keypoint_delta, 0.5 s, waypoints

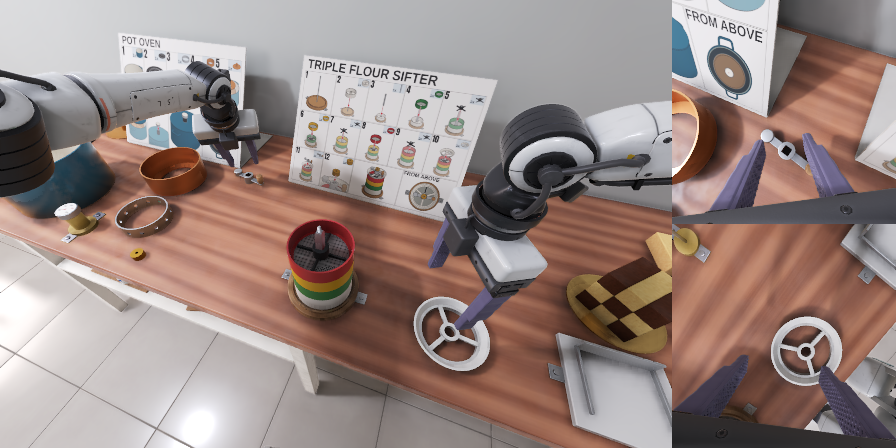R 183 391 211, 0 100 1, 14 1 -99, 97. L -248 415 607, -9 89 44, 98 0 21, 52. Base. Camera 1287, 0 74 67, 100 0 0

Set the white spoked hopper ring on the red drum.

R514542488509501499492499497 L500500500 B500500500
